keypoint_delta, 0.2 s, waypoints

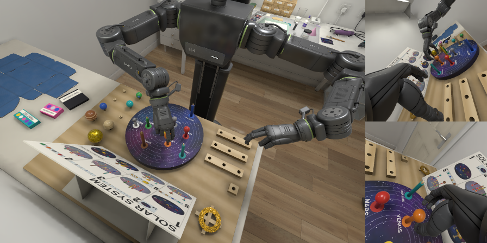R -22 534 360, 0 100 0, 32 0 -95, 39, tips 12 13 104, 20 65 106, 5 65 105, -8 34 54, -18 32 49. L 279 478 297, -33 95 0, 95 33 0, 74, tips 13 4 104, 20 -82 105, 5 -83 105, -9 -34 56, -18 -33 49. Base. Camera 1488, 5 79 61, 100 -6 0

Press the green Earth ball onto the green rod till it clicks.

R499452503498500505501500497t500500500i500500500m500500500r500500501l500500500 L500500500505501500496499500t500500500i500500500m500499500r500500499l500500500 B500500500
